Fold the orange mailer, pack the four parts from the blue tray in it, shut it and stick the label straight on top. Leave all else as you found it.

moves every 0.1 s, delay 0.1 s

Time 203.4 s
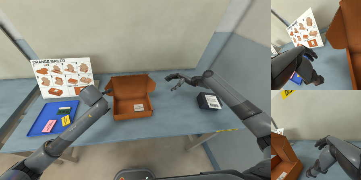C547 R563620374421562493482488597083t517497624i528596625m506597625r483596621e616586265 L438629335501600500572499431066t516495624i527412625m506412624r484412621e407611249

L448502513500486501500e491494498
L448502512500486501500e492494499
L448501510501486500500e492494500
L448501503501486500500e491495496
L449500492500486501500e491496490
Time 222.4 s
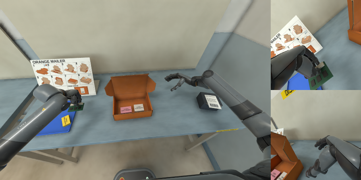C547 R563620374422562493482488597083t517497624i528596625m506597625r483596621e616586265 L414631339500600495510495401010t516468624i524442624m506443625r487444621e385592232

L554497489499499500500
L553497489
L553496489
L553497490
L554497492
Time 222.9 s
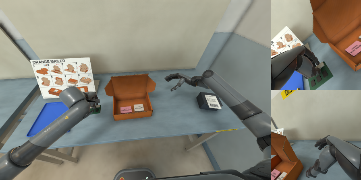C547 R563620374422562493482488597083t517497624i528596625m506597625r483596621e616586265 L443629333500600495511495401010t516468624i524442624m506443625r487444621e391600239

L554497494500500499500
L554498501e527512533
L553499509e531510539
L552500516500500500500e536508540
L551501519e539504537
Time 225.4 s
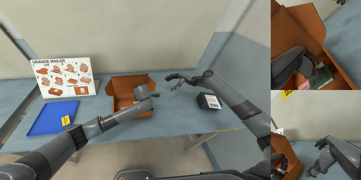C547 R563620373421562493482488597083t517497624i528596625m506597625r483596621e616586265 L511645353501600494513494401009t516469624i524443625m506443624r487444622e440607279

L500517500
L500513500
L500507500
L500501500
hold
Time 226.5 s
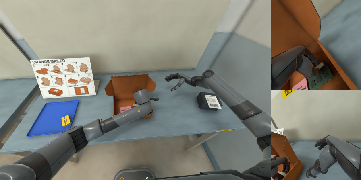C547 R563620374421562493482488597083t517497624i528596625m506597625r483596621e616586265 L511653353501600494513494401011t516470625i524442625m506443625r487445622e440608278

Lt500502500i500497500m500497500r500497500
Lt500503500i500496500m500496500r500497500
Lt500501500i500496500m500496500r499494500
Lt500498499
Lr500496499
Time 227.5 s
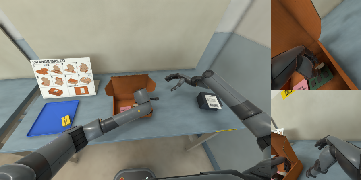C547 R563620374421562493482488597083t517497624i528596625m506597625r483596621e616586265 L511651353501600494513494401017t517470624i525437625m506437624r486436621e440607278

L499467498
L498465497
L499477498500500501500
hold
L500500500
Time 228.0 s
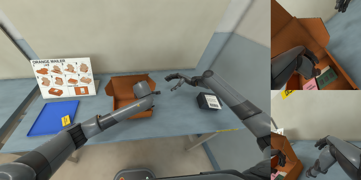C547 R563620374421562493482487597083t517497624i528596625m506597625r483596621e616586265 L511637352501600495513495401017t517470624i525437625m506437624r486436621e440606280

hold
L498498498t500503500i500497500m500497500r500497500
L487488493500499500500t500508500i501492500m500491500r499492500e488500499
L474479487500497500500t500513500i501487500m500486500r499490500e478501495
L462483482500496500500t500516500i502484500m500486500r499488501
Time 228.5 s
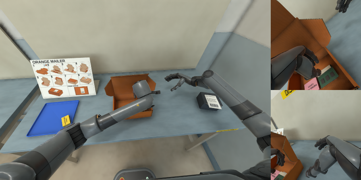C547 R563620373421561493482488597083t517497624i528596625m506597625r483596621e616586265 L509634351500600495514495401023t517473624i525433625m506433624r486433621e438606280

L455492479501495500500t500518500i502483500m500484501r499487501
L451497478501495500500t500518500i502482500m500482500r499484501
L451498478500494501500t500514500i501487500m500485500r499485500
L451498477499494501500r499488499e465502471
L451498478500495501500m500497500
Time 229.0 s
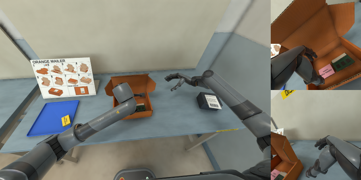C547 R563620374421562493482487597083t517497624i528596625m506597625r483596621e616586265 L485629340501600497523496403075t517499624i528407625m506407625r484411622e420610268

L449498480500495501500
L449499482500494500500
L448500488500494500500
L448501494500495501500e472489469
L447502499500495501500e474486472
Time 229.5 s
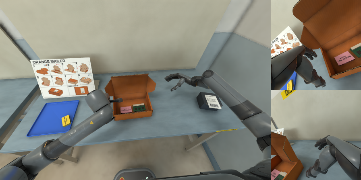C547 R563620374421562493482487597083t517497624i528596625m506597625r483596621e616586265 L458629330501600497533497405081t516502624i528405625m506404625r483404621e403608249

L447503502500494501500e478486473
L447503503501494501500
L446502501501495501500
L447501498501495500500
L448500495501494500500
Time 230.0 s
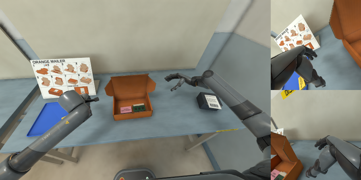C547 R563620374421562493482487597083t517497624i528596625m506597625r483596621e616586265 L429630331501600498542498409081t516502624i528405625m506404625r483404621e391601234

L448500492501494501500
L448500489500495501500
L448501488500495501500e493486474
L451503489501495501500e495488477
L461513491501495501500
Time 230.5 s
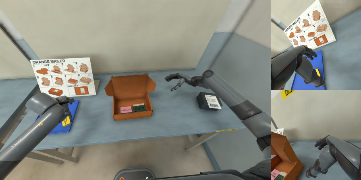C547 R563620374421562493482487597083t517497624i528596625m506597625r483596621e616586265 L400630326500600499550499414081t516502624i528405625m506404625r483404621e387594219

L473523494
L486529497
L496529499500499500500
L501518500
L501506500
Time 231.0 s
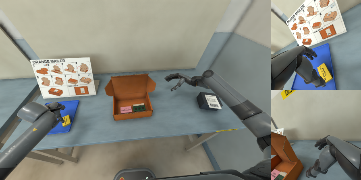C547 R563620374422562493482488597083t517497624i528596625m506597625r483596621e616586265 L387643323500600499555499416081t516502624i528405625m506404625r483404621e389595213

hold
hold
L501508500
L501516501
L500520501
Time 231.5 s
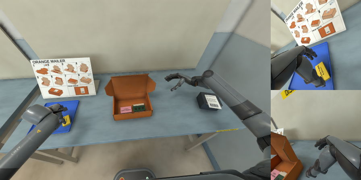C547 R563620374422562493482487597083t517497624i528596625m506597625r483596621e616586265 L388646323500600500555500416081t516502624i528405625m506404625r483404621e389596213

L500519501
L500517500
L500514500
L500513500
L500511500
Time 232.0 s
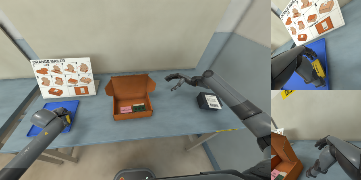C547 R563620374422562493482487597083t517497624i528596625m506597625r483596621e616586265 L388656324500600500555500416081t516502624i528405625m506404625r483404621e392600213

hold
L500502500
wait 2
Lt501499500i500503500m500503500r500503500
Lt501497500i500505500m500505500r500505500
Li500505500m500505500r500505500
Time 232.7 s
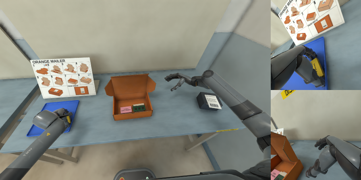C547 R563620374422562493482487597083t517497624i528596625m506597625r483596621e616586265 L388657324500600500555500416080t516502624i528406625m506405625r483405621e393600213

Lt500497500i500505500m500505500r500505500
Lt500497500i500505500m500505500r500505500
Lt500497500i500505500m500505500r500505500
Lt500500499i500505500m500505500r500505500
Lt500501500i500501500m500500499r501506500
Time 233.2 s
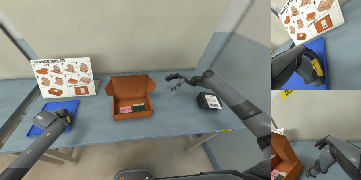C547 R563620374421562493482487597083t517497624i528596625m506597625r483596621e616586265 L388657324500600500555500416068t517498624i527414625m506413625r484413621e393600213

Lt500494501i500502500m500500499
Lt500486501i500504500m500502500r500501500
Lt500483500i499507500m500503500r500502500
Lt500485500m500503500
Li499509500m500504500
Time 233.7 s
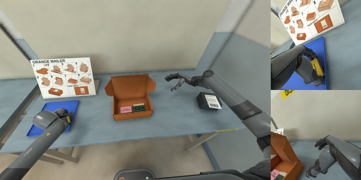C547 R563620374421562493482487597083t517497624i528596625m506597625r483596621e616586265 L388657324500600500555500416066t517497624i527415625m506414624r484415621e393600213

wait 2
L500490499e495494499
L500479499e492490499
L501469500e491488500
L502463500
L506462501500501500500
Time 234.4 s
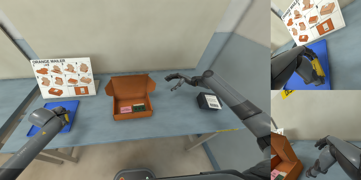C547 R563620374422562493482487597083t517497624i528596625m506597625r483596621e616586265 L388647323500600500555500416065t517497624i527415625m506415624r484415621e389596213

L513465503500502500500
L528472507500504500500
L541480509499505500500
L549488511499506500500
L552493511500507500500e502508526
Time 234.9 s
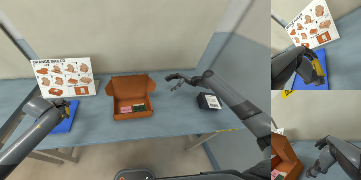C547 R563620374422562493482487597083t517497624i528596625m506597625r483596621e616586265 L399633326500600500550500414065t517497624i527415625m506415624r484415621e388595218

L554495510500507500500e504509527
L554495507500507500500e508511528
L554496504500507500500e511512526
L554496501500507499500e513512526
L554496499500507499500e515513525
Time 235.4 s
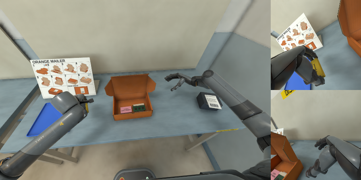C547 R563620374422562493482488597083t517497624i528596625m506597625r483596621e616586265 L428630330499600500539500408065t517497624i527415625m506415624r484415621e391601232

L554497498500507500500e517513526
L554498499500507500500e520513529
L554498503500507499500e523512532
L552500511500507499500e527509535
L550501519500507500500e529506537
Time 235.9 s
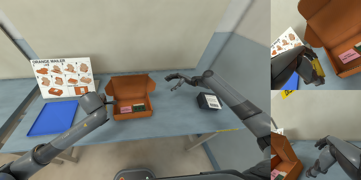C547 R563620374422562493482488597083t517497624i528596625m506597625r483596621e616586265 L458628331500600500527500404065t517497624i527415625m506415624r484415621e401607248

L547503525500507500500e531503538
L545503528500506499500e530500535
L538503526500506499500
L529502520500505499500
L516501511
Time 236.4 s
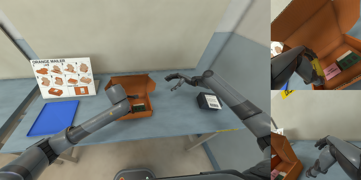C547 R563620373422562493482488598083t517497624i528596625m506597625r483596621e616586265 L483630343499600500515500401065t517497624i527415625m506415624r484415621e417608267

hold
hold
hold
hold
hold
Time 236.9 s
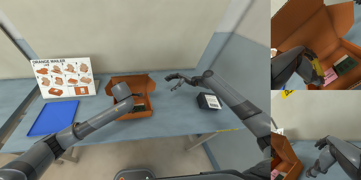C547 R563620374422562493482487597083t517497624i528596625m506597625r483596621e616586265 L487631346500600500513500401065t517497624i527415625m506415624r484415621e420608270

L500509502
L499519503
L499527504
L499529504
L500527503
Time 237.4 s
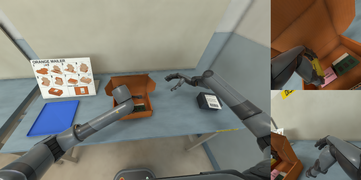C547 R563620374421562493482487597083t517497624i528596625m506597625r483596621e616586265 L487638348500600500513500401065t517497624i527415625m506415624r484415621e420609269

L500522501
L500520500e498501497
L500519500
L499516500
L499513500
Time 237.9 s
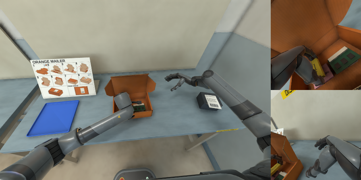C547 R563620374422562493482487597083t517497624i528596625m506597625r483596621e616586265 L487651348500600500513500401065t517497624i527415625m506415624r484415621e420611266

L500507499
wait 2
L500500500
Lt501489500i500506499
Lt500496500i500502500m500501500r500501500
Lt500501500i500499500m500499500r500499500
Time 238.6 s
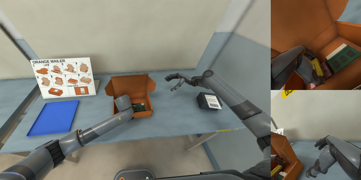C547 R563620374422562493482488597083t517497624i528596625m506597625r483596621e616586265 L487654348500600500513500401067t517498624i527415625m506415624r484415621e421612265

Lt500501500i500498500m500498500r500498500
Lt500501500i500498500m500498500r500498500
Lt500502500i500497500m500497500r500497500
Lt500505500i501494500m500493500r499493500
Li501493500m500492500r499492500
Lt500501500
Lt500498500m500498500
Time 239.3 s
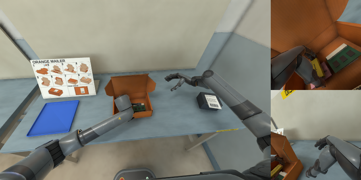C547 R563620374421562493482488597083t517497624i528596625m506597625r483596621e616586265 L487654348500600500513500401081t516504624i528407625m506406625r483406621e421612265

L500499500
L500498500
L500495500
L500486499
L500475499
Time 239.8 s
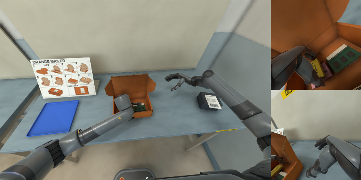C547 R563620374421562493482488597083t517497624i528596625m506597625r483596621e616586265 L487653348500600500513500401080t517502624i528406625m506405625r483405621e421611265

L500467498
L498463497
L490463492500501498500e487494500
L483468487501501496500e479495492
L487482490501501497500e486498491
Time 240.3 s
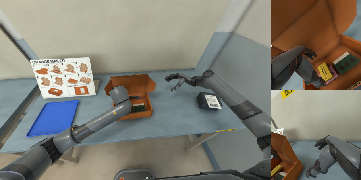C547 R563620373421561493482488597083t517497624i528596625m506597625r483596621e616586265 L484634346502600501512500401080t517502624i528406625m506405625r483405621e418609267

L495494496
hold
hold
hold
hold
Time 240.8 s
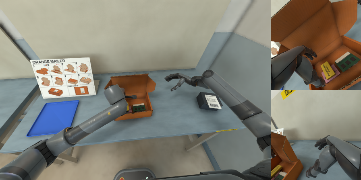C547 R563620373421561493482488597083t517497624i528596625m506597625r483596621e616586265 L482631344504600501512501401080t517502624i528406625m506405625r483405621e414609264

Rt500504500i500496500m500496500r500496500 L480496487501501495500t500499500r500503500
L460493475502502490500t500495501i500503500m500502500
Rt500504500m500496500r500496500 L452492470503503488500t500498500i500502500r500501500
Rt500503500m500499500 L451492471503503487500t500497500m500501500r500501500
Rt500510501i500495501m500497500 L451492479503503486500t500492500i500504500m500502500r500501500
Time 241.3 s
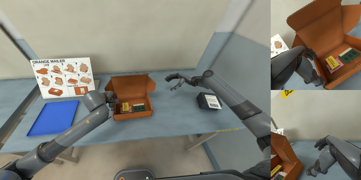C547 R563620374421562493482487597075t517501624i528592625m506593625r483592621e616586265 L467628334519598504508503400075t517499624i528408625m506407625r483407621e402608248

Rt500501500i500501500m500499500 L453493490503504485500t501500500i500501500m500501500
Rt500506500i500497500m500498500 L455493502504504484500t500495500i500504500m500503500e477474460
Rt500496499i500501499m500501500 L457494511504504483500t500504500i500499500m500501500
L459494516504504482500
R499500501m500501500 L462495520504504482500
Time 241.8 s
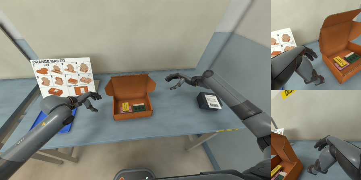C547 R563620374421561493482487597069t517505624i528590625m506591625r483592621e616586265 L443624333547588508502508400070t517496624i527410625m506409625r483408621e387595222

R494504507501499500500 L471498530504504483500
R487508515502497500500 L482501542504503484500
R479513522503495500500 L494505550503502486500
R472517525503495500500 L503508552502502488500
R468518518502497500500 L512511548502503490500
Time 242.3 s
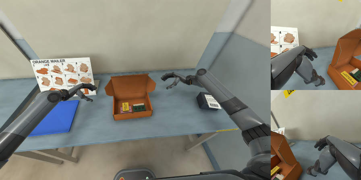C547 R556624380422562491476484596072t517503623i528591625m506592625r483592621e610589272 L433624354572569510500515401073t517498624i528409625m506409625r483408621e386594234

R468516507502498500500 L519513540502502492500
R472512499 L527514523501501496500
R476507496 L533513509
R479503496 L531509502
R480501497e499500501 L526504502
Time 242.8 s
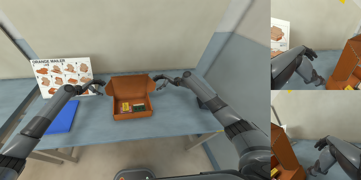C547 R540631383422562490474482595072t517503623i528591625m506592625r483592621e601595278 L445630369578562509498517402073t517498624i528409625m506409625r483408621e397602252

R482500498 L522501502
R485499498 L519501502
R491500498 L511500501
hold
L501500499
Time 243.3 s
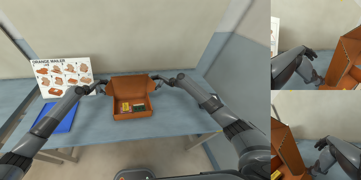C547 R533631382422562490474482595072t517503623i528591625m506592625r483592621e601595279 L454631370578562510499517402073t517498624i528409625m506409625r483408621e400604254

hold
R500500500 L500500500
hold
R500499500
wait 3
R490492482498504499500t500506500i499495500m500495500r500496500 L512492485499496501500t500497500i500505500m500505500r500505500
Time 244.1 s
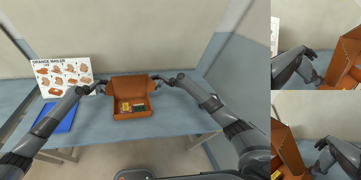C547 R533631382422562490474482595072t517503623i528591625m506592625r483592621e601595279 L454631370578562510499517402073t517498624i528409625m506409625r483408621e400604254

R480484465497507498500 L524484472497493501500
R479482465498506499500t500506500i499495500m500495500r500496500 L525481473498494500500i500505500m500505500r500505500
R483485477499505500500t501505500i500495500m500495500r500496500 L520483484499496500500t501497500i500505500m500505500r500505500
R486491491498504500500t501505500i500495500m500495500r500495500 L516489495499497500500i500505500m500505500r500505500
R487493498498503500500t502505500i500495500m500495500r500495500 L513493501498497500500i500505500m500505500r500505500
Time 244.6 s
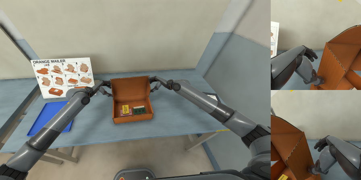C547 R525624371423563496482485597060t515509623i527585625m506586625r484587621e610590272 L463624361576563514506515401064t515495624i527415625m506415625r484414621e399607246

R489493499499502500500t502505500i500495500m500495499r500495500 L511494501498497500500t502497500i500505500m500505500r500505500
R491493497499502500500i500495500m500495499r500495500 L510492499500497500500t502497500i500505500m500505500r500505500
R492493497500502500500t502504501i500495500m500495500r500495500 L509493498500498499500t502501500i500505500m500505500r500505500
R493494499500502500500t502504500i500495500m500496500r500495500 L508495500499498499500i500505500m500505500r500505500
R494497502499502500500t502504500i500495500m500496500r500495500 L506497503i500505500m500505500r500505500
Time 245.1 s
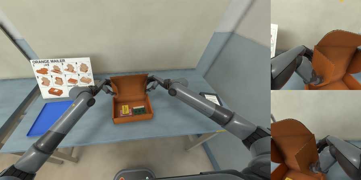C547 R520620369423564497486487598047t515514623i526577625m506578624r485579621e610591271 L468620361575564517511513401054t515493624i526423625m506423625r485422621e404610246

R495499504t502504500i500495500m500495500r500495500 L504499504i500505500m500505500r500505500
R496500504t502504500i500495500r501494500 L503500504i500505500m500505500r500505500
R496500504t502504500i500495500m500496500r500494500 L503500504i500505500m500505500r500505500
R497500505t501499500i500495500m500495500r501494500 L502500504i500505500m500505500r500505500
R498500505i500501500r501494500 L501500505i500505500m500505500r500505500
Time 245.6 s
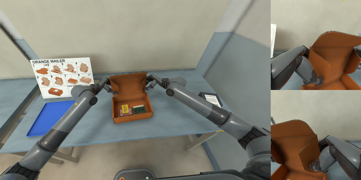C547 R518620370423564498487488598036t516518623i526570625m506571624r485570621e608593271 L470620362575564517512512401048t515496624i526431625m506431625r485430621e405611247

R499500504i500501500m500495500r501494500 L500500505i500505500m500505500r500505500
R500500503m500495500r501494500 L499500503i500505500m500505500r500505500
R500500502m500495500r501494500 L500500502i499505500m500505500r500505500
Rt501503500i500499500m500501500r500499500 Li499505500m500505500r500505500
Rt502510499i500495499m500500499 Li499506500m500505500r500505500
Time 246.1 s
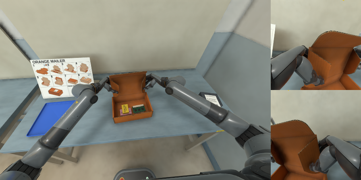C547 R517619372423564498487488598035t515516623i526570625m506565625r486561621e607593273 L470620364575564517512512401041t516496624i525439625m506439625r486438621e406611249

L500501500i499506500m500505500r500506500
R499501499m500497499r500498499 L500501499i500501500m500505500r501506500
Rt501507499i500496499m500496499 L501501498i500500499m500506500r501506500
Rt501507499i500495499m500496499 Lt501486500i499508497m500502499r500506500
R500500500t501508499i500495499m500496499 Lt502475498i499514495m500503497
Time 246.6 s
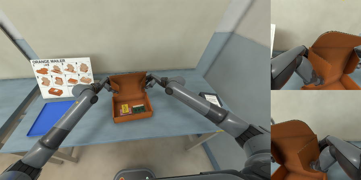C547 R517620371423564498487488598028t516521623i525566624m506564624r486561621e607593273 L470620364575564517512512401036t516497624i524442625m506446625r487447621e406611249

Rt501509499i500495499 Lt503467495i499518493m500506495
Rt501510499m500496500r500499500 Lt502476496i499516493m500505497
Rt501510498i500496499m500496499 Lt501480495i498520492m500510498r500502500
Rt501510498i500494499m500494499 Lt500487497i499516494m500508500
Rt501510498i500493499m500494498r500499500 Lt501483495i499517492m500507499
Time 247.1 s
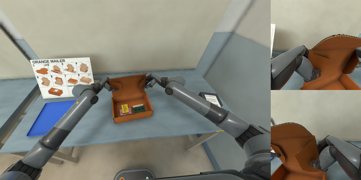C547 R517620371423564498487488598018t516527623i525562623m506561624r486559621e607593273 L471620364575564517513512401004t517474622i523453622m506454621r487451621e406611249

Rt501511498m500494499 Lt501481494
Rt502512497i500494498m500494498r500498500 Lt501475493i499514493
Rt502513497i500493498m500493498 Lm500504498
Rt502513497i499492498m500493498
Rt501513497i499492498m500492498r500498499
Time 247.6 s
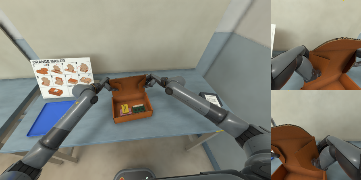C547 R517620372423564498487488598009t516532622i524558623m506557624r486558621e607593273 L471620364575564517513512401003t517475623i523455623m506457622r487452621e406611249

Rt501513496i499491497m500492497 Lm500506497
Rt501513496i499491497m500492497
Rm500492497
hold
Rt501513496i499492498 Lt501475492i499513493m500506495
